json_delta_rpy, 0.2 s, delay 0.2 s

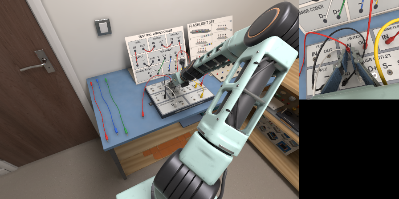R 557 -300 64, 60 -1 -80, 1 -100 2, 10. Base. Camera -9 104 683, 61 -27 -75, -41 -91 0

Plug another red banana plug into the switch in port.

{"arm": {"position": {"x": 0.1, "y": 0.0, "z": 1.6}, "rotation": {"roll": 0.2, "pitch": 0.1, "yaw": 0.1}, "grip": 0.19}}
